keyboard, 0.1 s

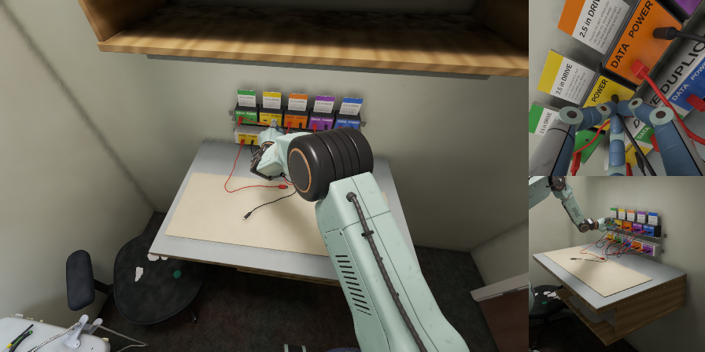R 41 533 704, 16 14 98, -1 99 -14, 1, tips 0 -7 145, 8 4 145, -8 5 145. Base. Head 8 50. Camera 1555, 0 76 64, 100 0 0

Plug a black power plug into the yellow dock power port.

> s1 z6
